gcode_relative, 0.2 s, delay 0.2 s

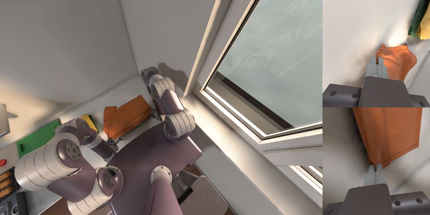R 335 -214 34, 60 1 -80, 80 1 60, 4. L 331 176 33, 60 1 -80, 80 0 60, 4. Base. Camera -8 -39 886, 35 -27 -90, -61 -79 0

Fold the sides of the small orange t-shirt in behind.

T1 G91 G1 X-0.2 Y0.2 Z-0.4 A0.0 B0.0 C0.0 S0.0
T2 G91 G1 X-0.8 Y0.3 Z-0.4 A0.0 B0.0 C0.0 S5.2
